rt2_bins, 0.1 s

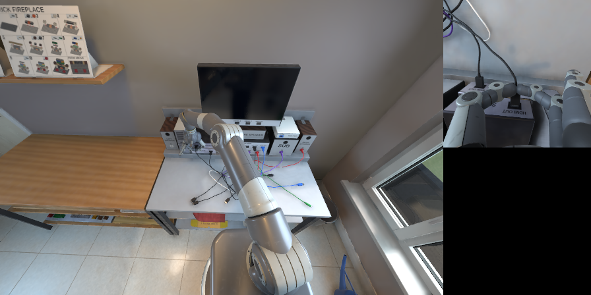R 723 311 134, -2 -2 -100, 2 100 -2, 0, tips 0 -13 159, 30 105 173, 0 8 161, -30 95 176. Base. Camera 16 154 921, 68 -3 -73, -4 -100 0

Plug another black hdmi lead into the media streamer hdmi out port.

0 131 127 128 128 128 128 255 128 128 128 128 128 128 128 129 128 128 128 128 128 128 128
